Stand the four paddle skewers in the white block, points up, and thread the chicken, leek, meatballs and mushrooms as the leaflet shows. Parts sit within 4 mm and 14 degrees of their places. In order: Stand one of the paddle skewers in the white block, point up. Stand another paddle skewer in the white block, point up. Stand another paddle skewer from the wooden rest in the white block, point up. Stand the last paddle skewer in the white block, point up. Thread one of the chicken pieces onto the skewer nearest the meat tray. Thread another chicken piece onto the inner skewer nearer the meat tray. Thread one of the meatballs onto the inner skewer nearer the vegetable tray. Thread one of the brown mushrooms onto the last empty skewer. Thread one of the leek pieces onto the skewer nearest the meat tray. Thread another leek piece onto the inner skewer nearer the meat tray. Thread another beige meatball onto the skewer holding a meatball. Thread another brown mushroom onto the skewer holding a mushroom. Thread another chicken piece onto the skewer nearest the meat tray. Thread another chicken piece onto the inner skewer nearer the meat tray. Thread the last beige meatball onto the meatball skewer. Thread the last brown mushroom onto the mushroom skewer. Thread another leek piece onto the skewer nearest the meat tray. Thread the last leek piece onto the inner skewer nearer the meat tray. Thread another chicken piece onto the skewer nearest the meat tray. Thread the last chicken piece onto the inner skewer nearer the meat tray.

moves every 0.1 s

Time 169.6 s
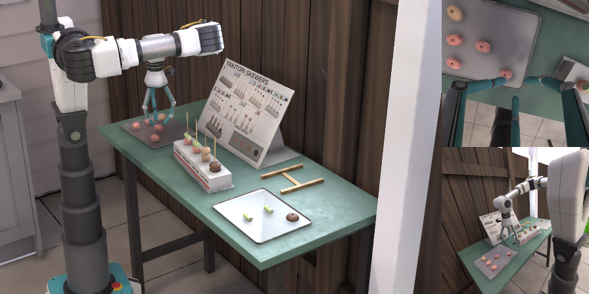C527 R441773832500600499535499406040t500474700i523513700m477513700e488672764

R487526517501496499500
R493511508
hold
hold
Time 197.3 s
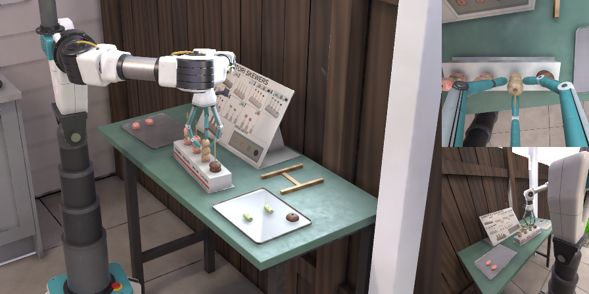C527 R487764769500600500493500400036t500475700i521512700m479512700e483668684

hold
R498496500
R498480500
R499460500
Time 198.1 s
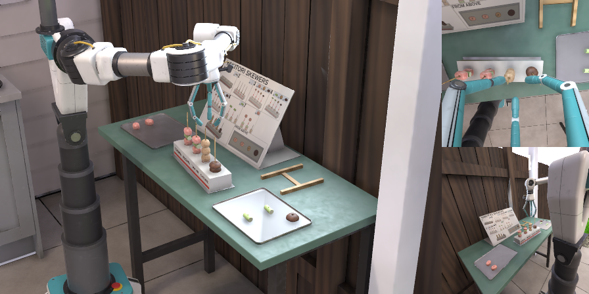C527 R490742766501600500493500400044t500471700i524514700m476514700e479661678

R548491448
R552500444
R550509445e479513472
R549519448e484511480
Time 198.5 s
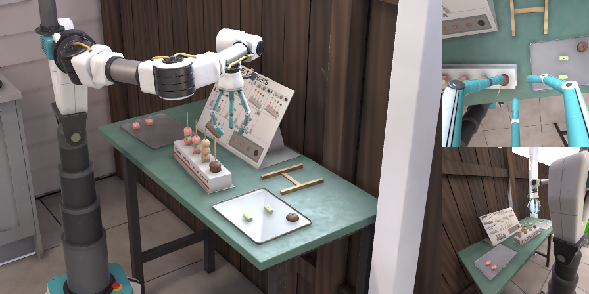C527 R510742744499600501493501400050t500469700i527515700m473516700e470665666

R547528450499499499500
R545535452
R543539453
R543540453
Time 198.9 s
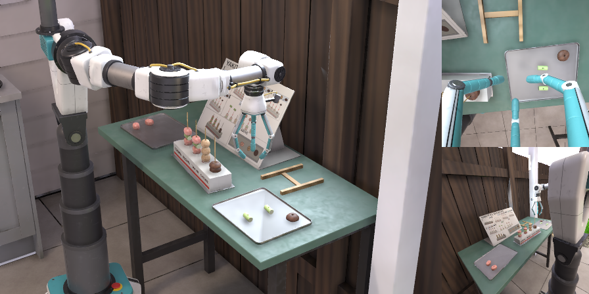C527 R527755726499600500494500400050t500469700i527515700m473516700e467670662

R544540453
R544539453
R543539453e508511510
R542539454e513512514
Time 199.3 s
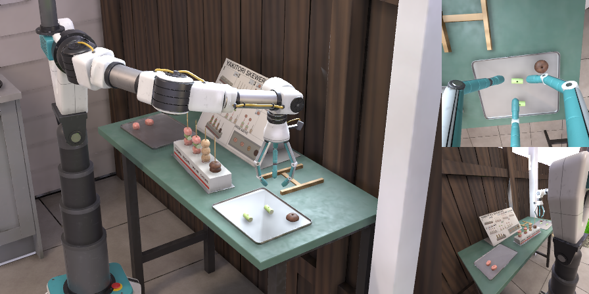C527 R542768711499600500494500400050t500469700i527515700m473516700e469674664

R540536457
R534531463
R522519476
hold
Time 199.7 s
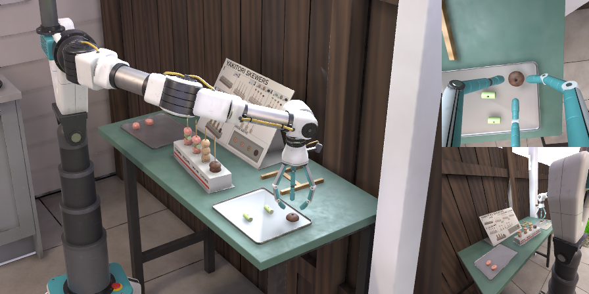C527 R555781696499600500494500400050t500469700i527515700m473516700e474679669

R501500499
hold
hold
hold
hold
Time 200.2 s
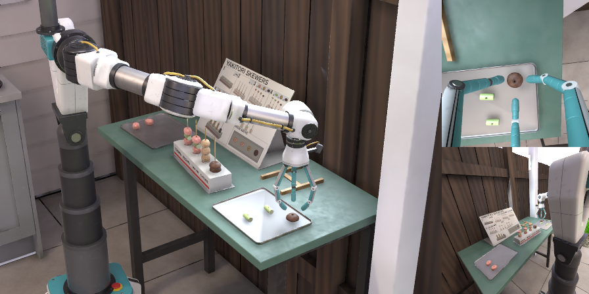C527 R555781696500600500494500400050t500469700i527515700m473516700e474679669

hold
R497497501
hold
hold
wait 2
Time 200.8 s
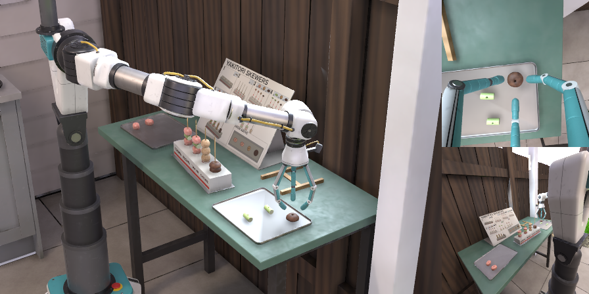C527 R555780696500600500494500400050t500469700i527515700m473516700e474679669

R498513501
R497526500500501500500
R497532500
R498526500
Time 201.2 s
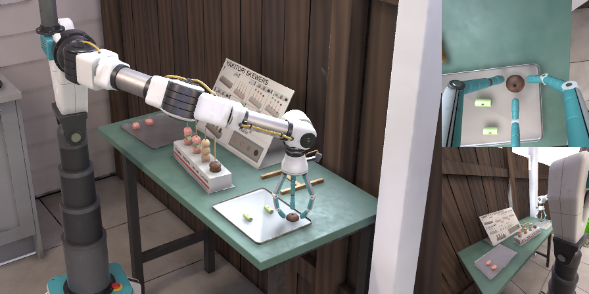C527 R555788696500600500493500400050t500469700i527515700m473516700e475682671

R498515501
hold
Ri501500500
Rt500503500i497498500m503498500
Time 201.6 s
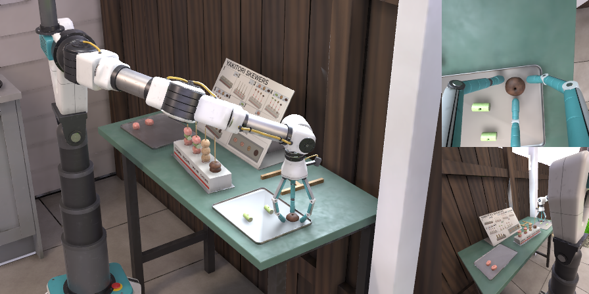C527 R555792696500600500493500400050t500469700i527516700m473516700e475684672

Rt500505500i495497500m504497500
Rt500505500
Rt500505500i495497500m504497500
Rt500505500i496497500m504497500
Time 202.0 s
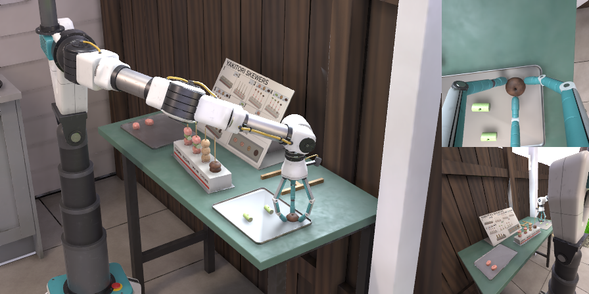C527 R555792696500600500493500400040t500475700i522513700m476514699e475684672

Rt500505500i496497500m504497500
Rt500501500i499499500m501500500
Rt500504498i494496498m506497498
Rt500506498i491495497m509495497
Rt500507498
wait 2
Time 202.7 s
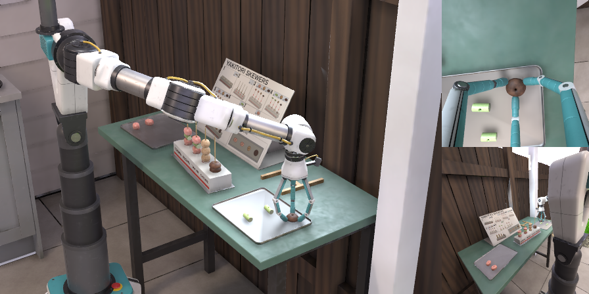C527 R555792696500600500493500400034t500478699i520512699m479513699e475684672

R495486502
R490471505
R479458515
R467455526
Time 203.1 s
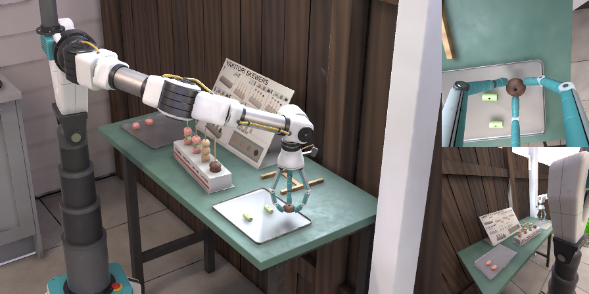C527 R552784698501600500493500400034t500478699i520512699m479513699e473680668

R458456534e484482480
R455457537
R455458538
R455458538
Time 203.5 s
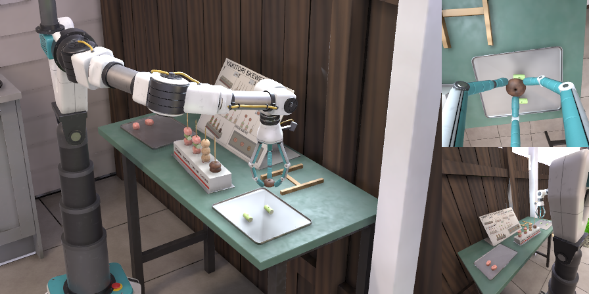C527 R536767712501600500493500400034t500478699i520512699m479513699e466674660

R455458538
R455458538
R454458538
R454459538e497490498
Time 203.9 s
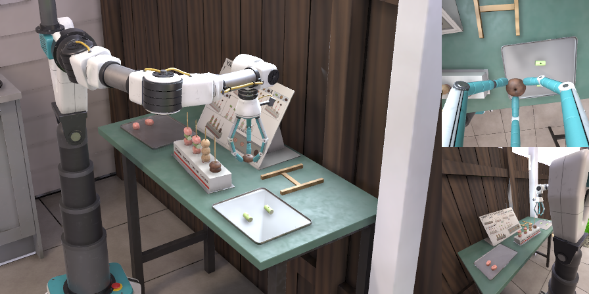C527 R522755724501600500493500400034t500478699i520512699m479513699e463671658

R454461539e501488502
R453464540
R450472541500499502500
R449480542
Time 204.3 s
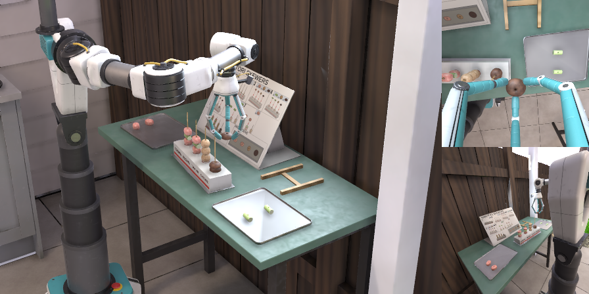C527 R503741740501600500494500400034t500478699i520512699m479513699e465667660

R455489537
R464495530
R478498517
R489499508
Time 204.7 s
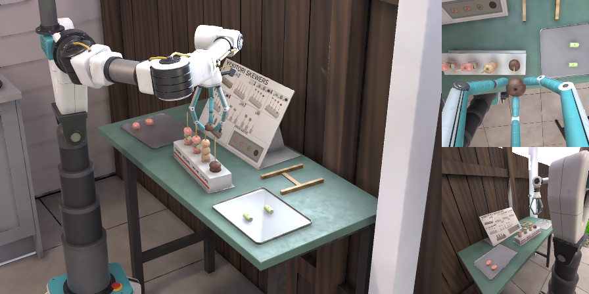C527 R491739750500600500494500400034t500478699i520512699m479513699e469665665

hold
hold
hold
hold
R506505505
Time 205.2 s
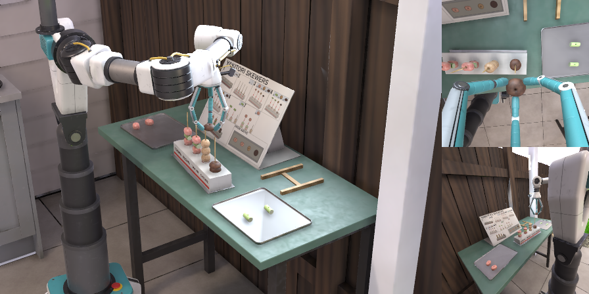C527 R491739750499600500494500400034t500478699i520512699m479513699e469665665

R512511508500500499500e505499506
R513516509
R509515507
R502515503
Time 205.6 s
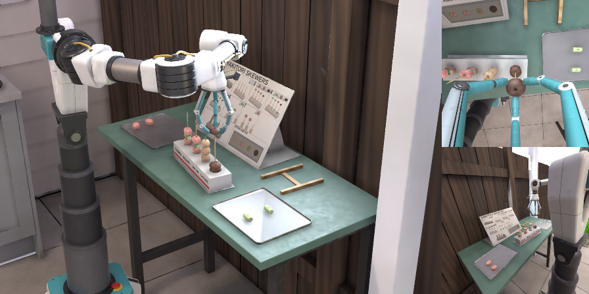C527 R496744752500600500494500400034t500478699i520512699m479513699e472665668

R499518501
R498529501
R499540501
R498548501
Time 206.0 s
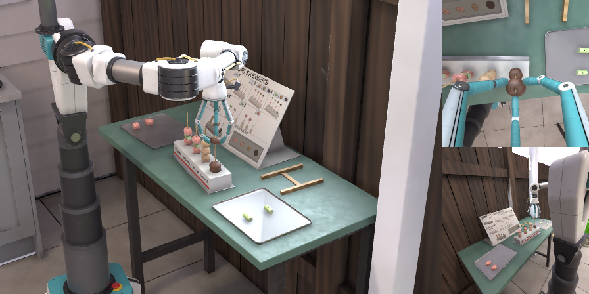C527 R496754753500600500494500400034t500478699i520512699m479513699e473668669

R498548500e503514502
R498538500e502509502
R498526500t500505499i493495498m507494498e501506501
R498513501e499505498
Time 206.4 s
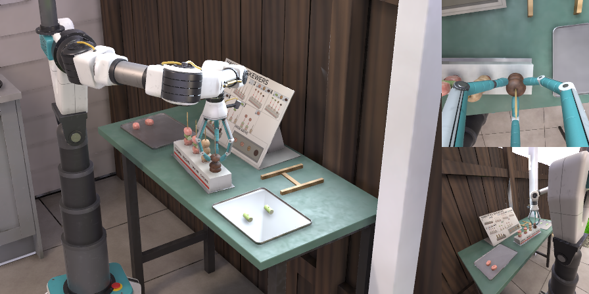C527 R496769752500600500494500400034t500478699i520512699m479512699e475672670

hold
hold
hold
Rt500505499i495496499m506497499
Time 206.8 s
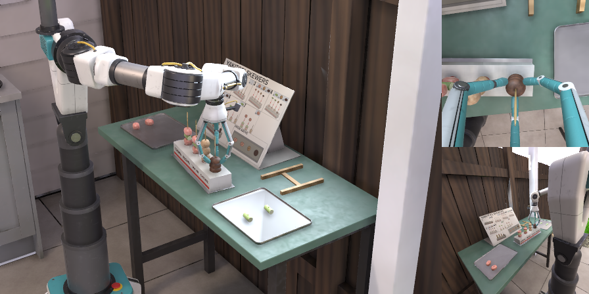C527 R496771753500600500494500400034t500477699i520512699m478512699e475672670

Rt500502500i498499500m502499500
Rt500499500i501500500m499500500
Rt500498500i501501500m499500500
Rt500498500i502501500m498501500
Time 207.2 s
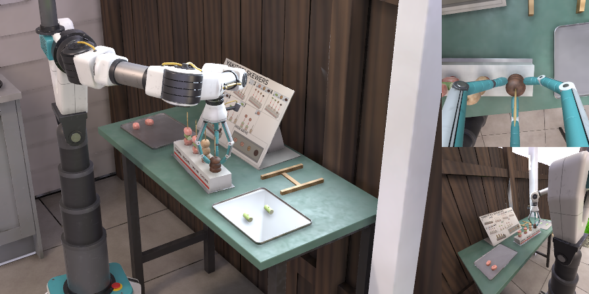C527 R496771753500600500494500400037t500475699i521513699m477513699e475672670

Rt500498500m498501500
Rt500495500i504502500m496502500
Rm498502500
hold
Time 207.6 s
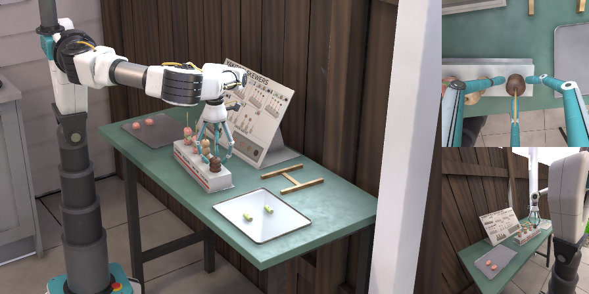C527 R496771753500600500494500400046t500471699i525515700m473515699e475672670

Rt500499500
R499495500i501500500
R499479500
R499459501
R498439501
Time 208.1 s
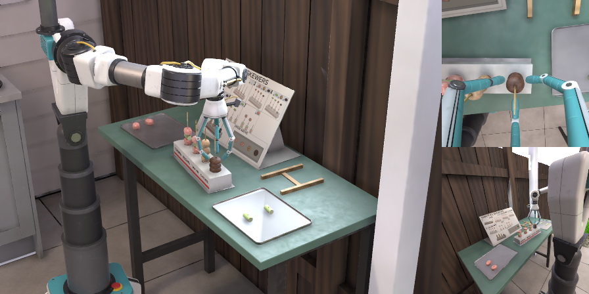C527 R496765752500600500494500400047t500470700i526515700m474515699e474671669

R500431499t500503500i497499500m502499500
R511438487t500505500i496498500m504498500
R525455474500501500500t500505500i496498500m504498500e483492482
R537483460t500504500i497498500m504498500e481502479
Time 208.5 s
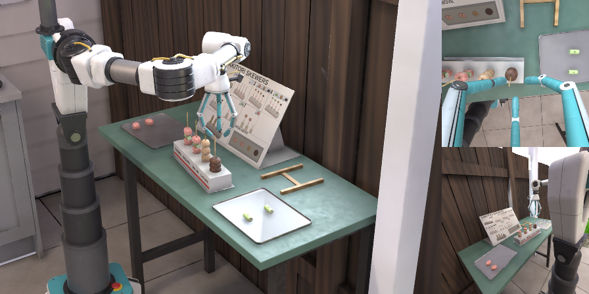C527 R500743749501600500494500400039t500475699i522513699m477513699e470666665

R544508453t500504499i495497499m505497499e482508480
R544530453499501501500t500501500i499499500m501499500
R542543456499501500500
R540549458m499500501
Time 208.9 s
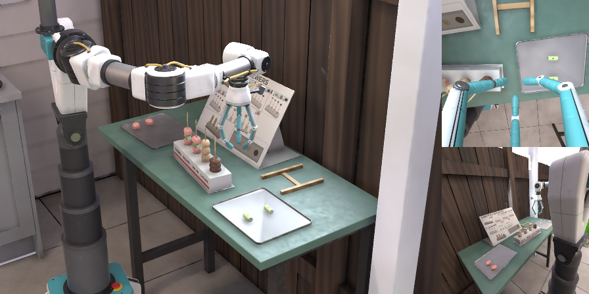C527 R514748734499600501492501400032t500477699i519511699m480511699e465669660

R539551459
R538551459
R537550460
R534546464
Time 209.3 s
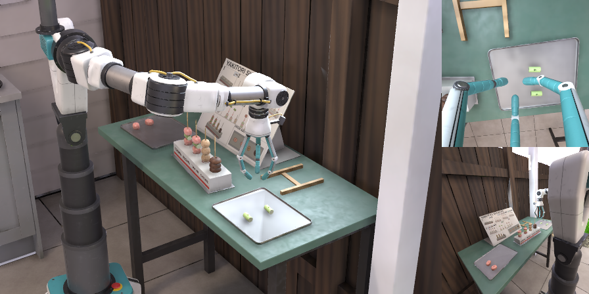C527 R530770717499600500492500400034t500477699i520511699m480511700e465675660

R529539469e510509509
R518524481
R508510491500501498500
hold
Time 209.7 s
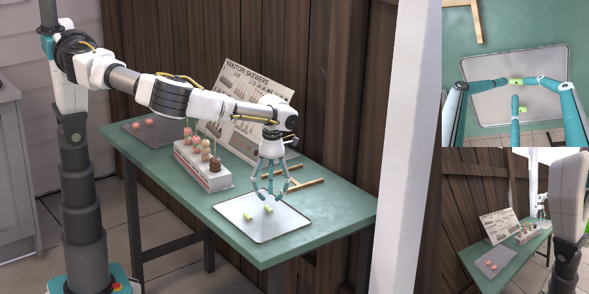C527 R539780708500600500492500400034t500477699i520511699m480511700e468677662

hold
hold
R499512502
R499525502499499500500
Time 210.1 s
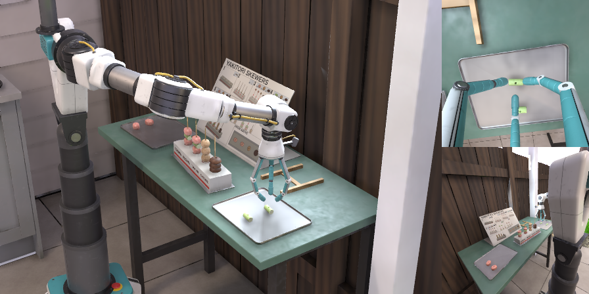C527 R539781708500600500491500400034t500477699i520511699m480511700e468677662

R498531501
R498526501
R498514500
R498505501
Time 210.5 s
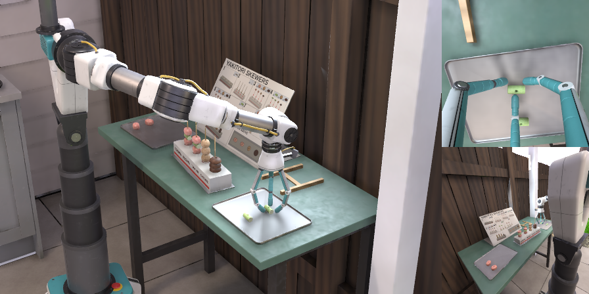C527 R538791708500600499492499400034t500477699i520511699m480511700e470680665

hold
Rt500503500i498499500m503499500
Rt500505500i496498500m505497500
Rt500505500i496498500
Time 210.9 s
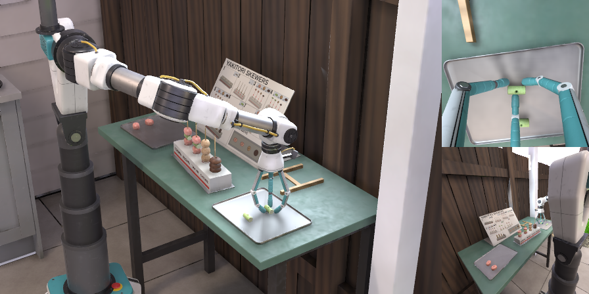C527 R538792709500600499492499400029t500480699i518511699m482510700e470680665

Rt500505500i496498500m505497500
Rt500505500i496498500m505497500
Rt500499500i496498500m501500500
Rt500499500i496498500
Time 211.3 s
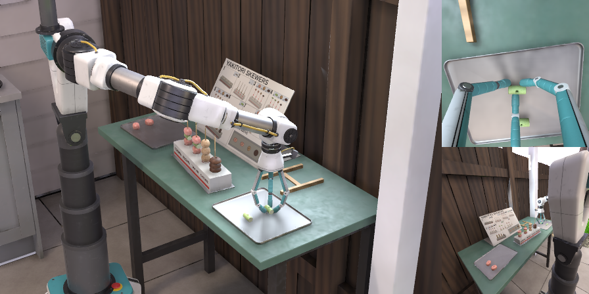C527 R538792709500600499492499400022t500483700i514508700m484510700e470680665

Rt500505498i496498498m507496497
Rt500509498i493496497m510494497
Rm510494497
Ri494499498
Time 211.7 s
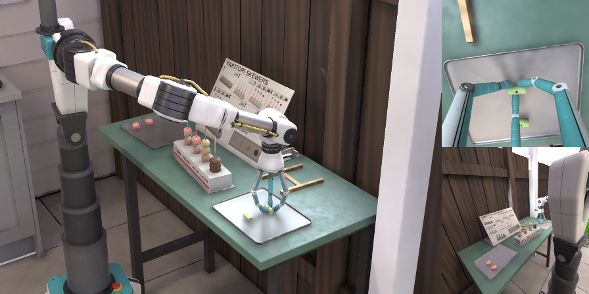C527 R538792709500600499492499400016t500488699i512504698m484510700e470680665

Rt500502499i494502499
Ri494503499
hold
R498496501
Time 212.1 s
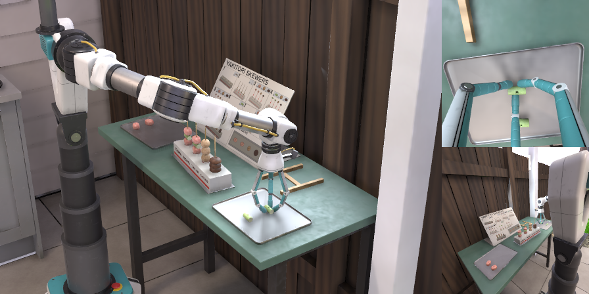C527 R538792709500600499492499400016t500488698i511505698m484510700e470680665

R496484502
R493468507i494503499
R484454518
R476448531
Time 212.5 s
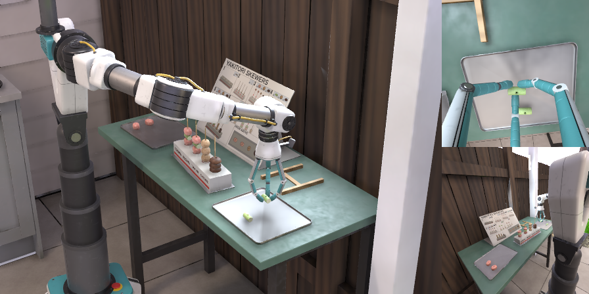C527 R535781712501600500492500400016t500488698i510506698m483510700e468678662

R470446540
R468447544500500501500t500503500i497498499e498485499
R467447544e502484503
R467447544
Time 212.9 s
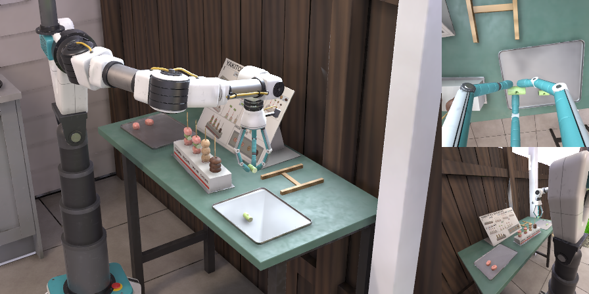C527 R524762727501600500492500400016t500488699i511504698m484510700e467672661

R467447544501499501500t500503499i495501499
R467448545
R464454548
R462461552e515483520
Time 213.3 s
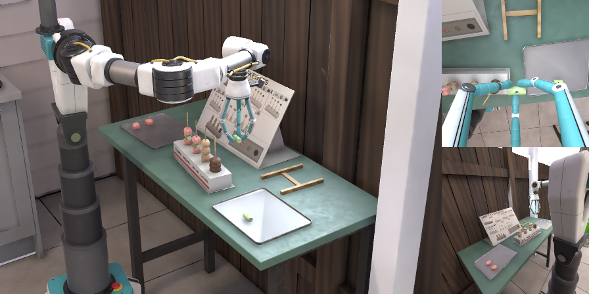C527 R514746742501600501493501400015t500488699i511504698m484510700e470667665

R459474556e519483527
R456485559e522485533
R455493560i494502499m509493497e523487537
R454497561
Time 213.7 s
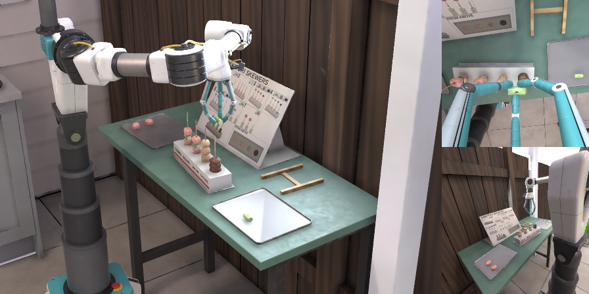C527 R497739765500600500493500400015t500488699i510505698m483510700e478660677

R454498560
R454499561
R454499561e521491556
R455499560e517488559
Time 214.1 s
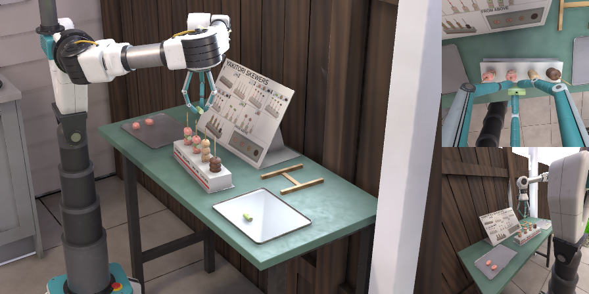C527 R481739787500600500493500400015t500488699i510505698m483509700e487656697

R458499555
R464499547
R476498530
R488499514
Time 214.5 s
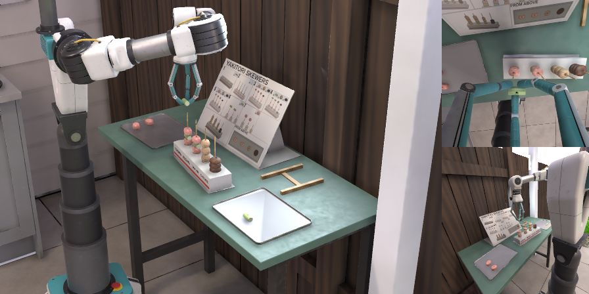C527 R471739802500600500493500400015t500488699i510505698m483509700e491653717

hold
hold
hold
hold
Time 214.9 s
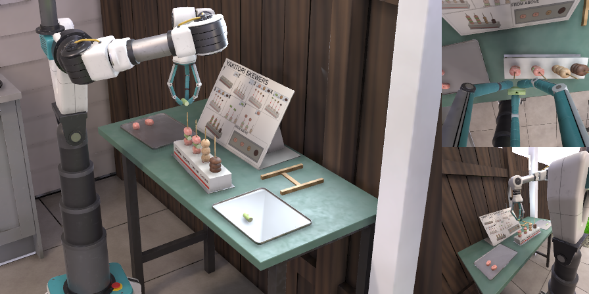C527 R470739802500600501493501400015t500488699i510505698m483509700e491653717

hold
R499499501
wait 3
R502508505499500500500
R504516509t500504498i495502499
R504520509
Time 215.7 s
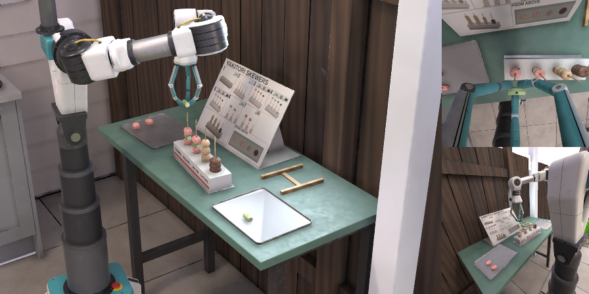C527 R471742803500600500493500400015t500488698i510505698m483509700e491654719

R502518506500500499500
R499518501t500502499i497498498m511494496
R498522499
R497533499
